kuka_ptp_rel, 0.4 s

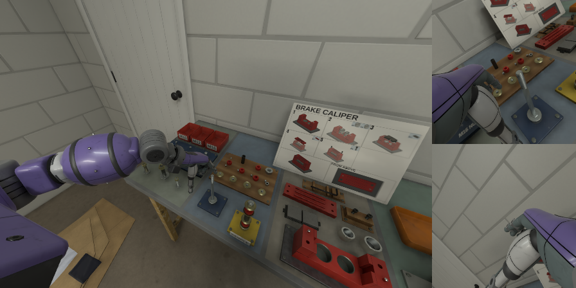R joints 38 50 21 129 -102 52 -103, 459 -226 468, 37 92 -9, 91 -35 21, 96, tips 15 -12 123, 21 106 124, 4 106 125, -13 107 122. L joints 58 67 -51 122 64 -52 28, 431 177 97, -8 -20 -98, -90 44 -1, 70, tips 15 10 123, 16 -105 124, 6 -43 79, -10 -40 66. Torso joints 480. Base. Camera 142 28 522, 74 26 -63, 33 -94 0

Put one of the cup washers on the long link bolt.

L: PTP_REL {A1 0.07, A2 -0.36, A3 -0.08, A4 -0.33, A5 -0.11, A6 -0.08, A7 -0.10}
L: GRIP(65.8)
L: SET_thumb({thumb_x -0.1, thumb_y -6.5, thumb_z 0.3})
L: SET_index({index_x -0.6, index_y 3.0, index_z 1.2})
L: SET_middle({middle_x -0.1, middle_y -0.9, middle_z -3.0})
